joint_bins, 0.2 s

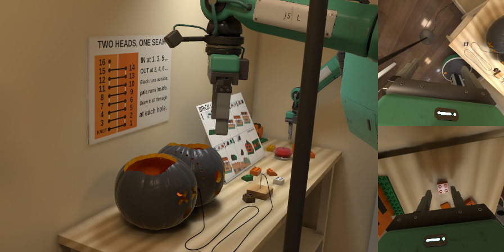R joints 71 117 -119 81 -71 46 -107, 86 -830 813, 0 -2 -100, -88 48 0, 49. L joints 119 63 -106 96 104 -98 33, 566 418 1164, 0 0 -100, 0 -100 0, 110. Torso joints 664. Base. Camera 636 1219 1345, -2 -97 -24, -100 1 5

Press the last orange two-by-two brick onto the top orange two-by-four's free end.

133 129 124 127 130 128 124 115 128 128 128 128 128 128 128 255 128 128 128 128
